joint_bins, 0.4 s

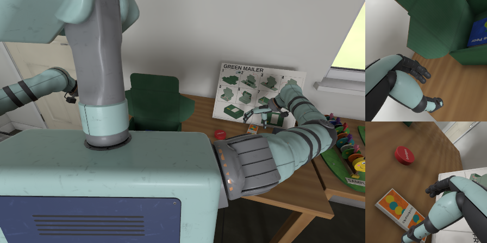R joints 54 74 -33 56 142 -91 -48, 567 -480 819, 0 0 -100, 49 87 0, 81, tips 13 -8 104, 18 86 105, 4 87 106. L joints 52 75 -28 113 100 -65 16, 548 232 904, 14 -6 -99, -69 71 -14, 40, tips 13 -13 104, 18 -65 105, 4 -65 105. Torso joints 155. Base. Camera -127 -108 1323, 81 -2 -58, -1 -100 3

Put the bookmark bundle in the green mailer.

124 120 129 120 123 133 118 217 128 131 128 128 124 128 128 124 128 128 128 128 128 128 128 128 127 128 128 128 128 128 128 128 128 128 128 128 128 128
